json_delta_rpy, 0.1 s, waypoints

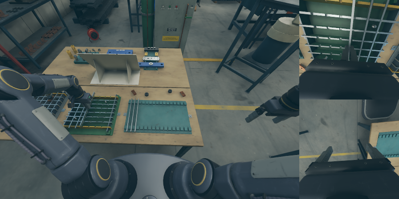R 294 -488 259, 0 0 -100, 0 100 0, 110. L 451 421 82, 0 0 -100, 0 100 0, 5. Base. Camera 46 2 722, 60 2 -80, 3 -100 0

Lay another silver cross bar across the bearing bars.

{"right": {"position": {"x": -0.1, "y": -0.8, "z": -0.3}}, "left": {"position": {"x": -0.2, "y": 8.0, "z": -14.0}, "rotation": {"roll": 0.1, "pitch": -0.1, "yaw": 0.3}, "grip": 0.00}, "base": {"forward": 0.5, "left": 0.3, "turn_left": 0.0}}
